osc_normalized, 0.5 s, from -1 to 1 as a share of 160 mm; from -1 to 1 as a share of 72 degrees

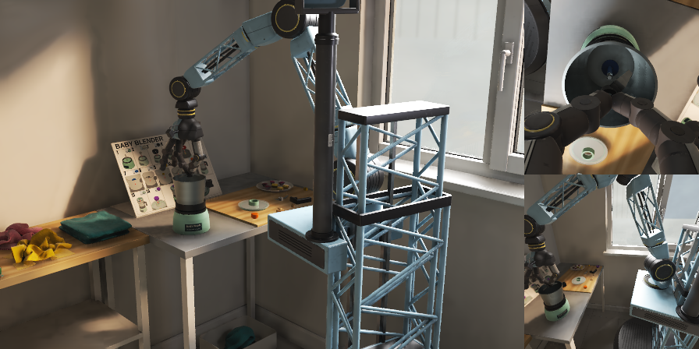R 603 292 230, 0 -1 -100, 91 42 0, 0, tips 0 -11 176, 30 94 176, 0 9 179, -30 95 176. Base. Camera -1301 1128 776, 83 -49 -27, -51 -86 0

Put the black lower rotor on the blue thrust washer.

[0.000, 0.002, -0.048, 0.001, 0.000, -0.005, 1.00, 0.000, 0.000, 0.000, 0.000, 0.000, 0.000, 0.000, 0.000, 0.000, 0.000, 0.000, 0.000, 0.000, 0.000, 0.000]
